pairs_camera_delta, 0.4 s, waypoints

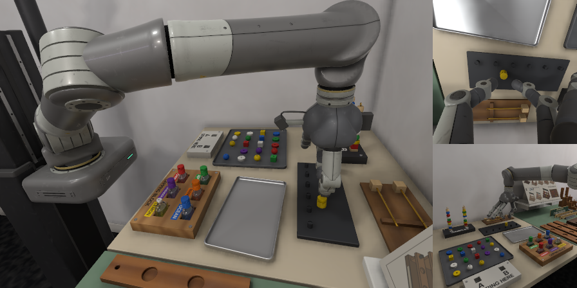R 230 75 498, 12 86 49, 25 -51 83, 27, tips 0 -26 176, 30 125 157, 0 24 178, -30 125 157. Base. Camera 391, -11 -90 -43

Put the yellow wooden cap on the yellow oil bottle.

position x=+2 y=+4 z=+1 rotation rx=-0.2 ry=+0.1 rz=-0.3 grip=-1 thumb thumb_x=+0 thumb_y=+0 thumb_z=+0 index index_x=+0 index_y=+0 index_z=+0 middle middle_x=+0 middle_y=+0 middle_z=+0 ring ring_x=+0 ring_y=+0 ring_z=+0 | base forward=+0 left=+0 turn_left=+0.0
